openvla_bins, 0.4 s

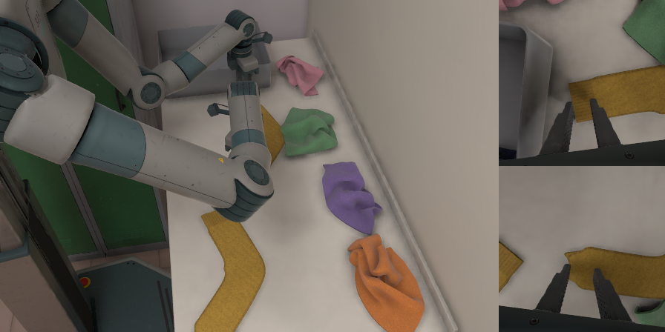R -10 7 1348, 2 68 73, 46 -65 60, 41. L -15 -234 1570, 5 67 74, 45 65 -61, 30. Base. Camera 1029, -1 -68 -73

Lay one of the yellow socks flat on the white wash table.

128 136 137 129 129 129 82 128 138 138 125 124 132 59 128 128 128
